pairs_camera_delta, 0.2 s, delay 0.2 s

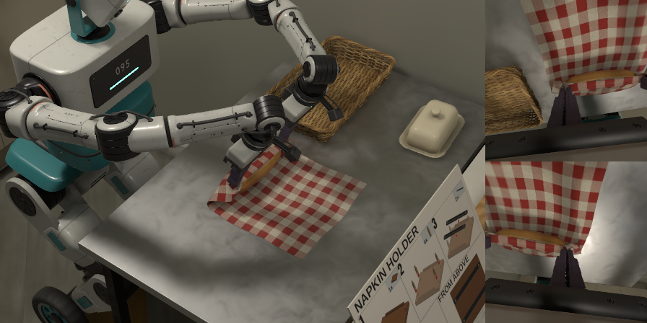R -17 38 1801, -27 52 81, -61 56 -56, 3. L 95 -59 1901, -28 53 80, -61 54 -57, 3. Base. Camera 1355, -1 -72 -69

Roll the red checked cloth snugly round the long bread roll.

R: position x=+6 y=+13 z=+5 rotation rx=-0.3 ry=-0.5 rz=+0.5 grip=+3 | L: position x=+7 y=+13 z=+6 rotation rx=+0.8 ry=-0.3 rz=+0.3 grip=-3 | base forward=+0 left=+0 turn_left=+0.0
